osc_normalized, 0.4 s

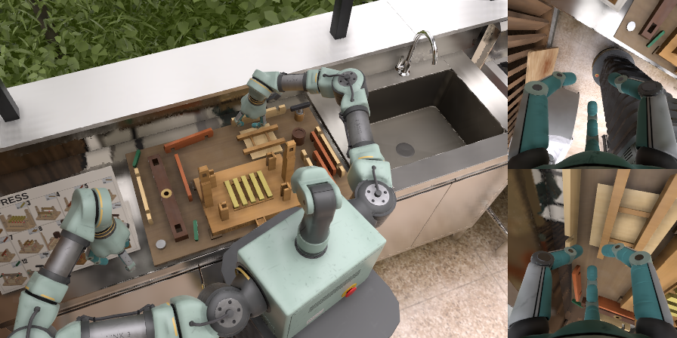R 637 -274 103, 27 4 -96, -78 59 -19, 34, tips 0 -25 147, 22 12 146, -22 12 146. L 324 337 308, 0 0 -100, 65 -76 0, 56, tips 0 35 147, 31 -18 147, -31 -18 147. Base. Camera -245 350 1352, 46 -34 -82, -59 -81 0

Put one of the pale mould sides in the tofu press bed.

[0.134, -0.212, -0.053, 0.047, 0.023, -0.459, 0.51, 0.000, 0.000, 0.000, 0.000, 0.000, 0.000, 0.000, 0.000, 0.000, 0.000, 0.000, 0.000, 0.000, 0.000, 0.000, 0.22, 0.000, 0.000, 0.000, 0.000, 0.000, 0.000, 0.000, 0.000, 0.000, 0.000, 0.000, 0.000]
